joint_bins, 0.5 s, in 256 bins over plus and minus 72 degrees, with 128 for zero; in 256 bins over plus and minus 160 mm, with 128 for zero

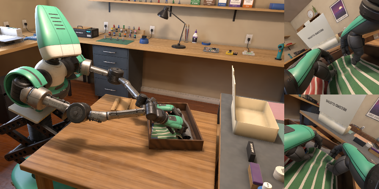R joints 89 2 -28 34 46 -49 -5, 833 -52 791, 16 32 -93, 93 27 25, 27, tips 15 27 124, 24 69 125, 6 70 125, -10 41 61, -21 39 56. L joints 96 15 -86 65 7 -51 94, 818 21 793, 58 -11 -81, -81 -18 -55, 26, tips 15 -28 124, 24 -68 125, 6 -68 125, -10 -41 61, -21 -39 56. Torso joints 99. Base. Camera 856 -1016 1425, -20 89 -42, 97 24 4

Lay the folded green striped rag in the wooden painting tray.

131 126 132 120 135 134 117 109 128 128 128 128 128 128 128 128 128 128 128 129 128 129 129 129 128 129 124 130 135 126 110 128 128 128 128 128 128 128 127 128 128 128 129 128 128 129 128 128 128 128
